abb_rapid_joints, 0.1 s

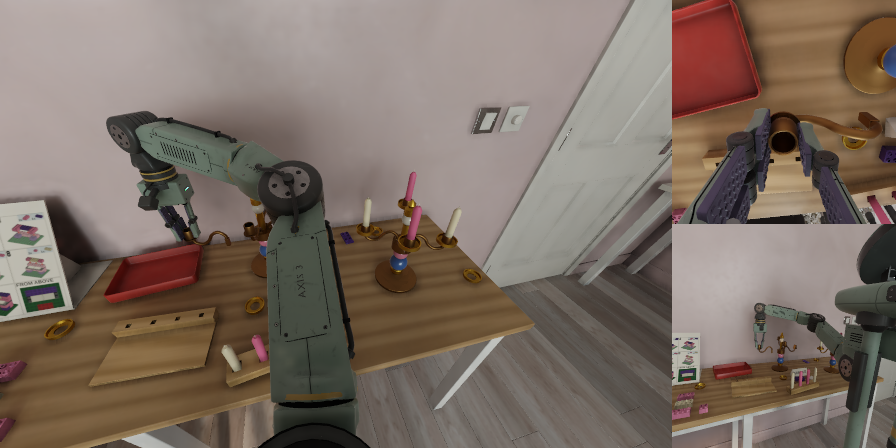R joints 10 114 -92 66 113 -98 65, 776 256 200, 0 0 -100, -14 -99 0, 24. Torso joints 576. Base. Camera 241 -19 561, 79 -18 -59, -22 -98 0
MoveAbsJ [10.1,114.1,-91.7,65.8,112.8,-98.2,65.0], vmax, fine, tool0;
g_MoveTo 23.5;
Set_torso [576.4];
Set_base [0.0,0.0,0.0];

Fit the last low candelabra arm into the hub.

MoveAbsJ [10.1,113.8,-91.8,63.0,112.3,-99.1,62.8], vmax, fine, tool0;
g_MoveTo 14.7;
